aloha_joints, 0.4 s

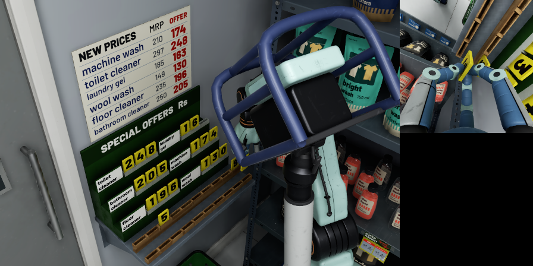R joints 27 14 111 6 47 -30, 376 -199 971, 0 0 -100, 100 -1 0, 2, tips 0 -12 146, 7 5 145, -5 4 145. Torso joints 257. Base. Camera -254 697 1954, 54 -56 -63, -73 -69 0
[0.480, 0.248, 1.946, 0.098, 0.815, -0.529, 0.02, 0.000, -0.012, 0.146, 0.007, 0.005, 0.145, -0.005, 0.004, 0.145, 0.257, 0.000, 0.000, 0.000]

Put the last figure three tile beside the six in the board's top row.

[0.432, 0.276, 1.664, 0.080, 1.052, -0.454, 0.00, 0.000, 0.001, 0.139, -0.006, -0.004, 0.136, 0.009, -0.006, 0.135, 0.257, 0.000, 0.000, 0.000]
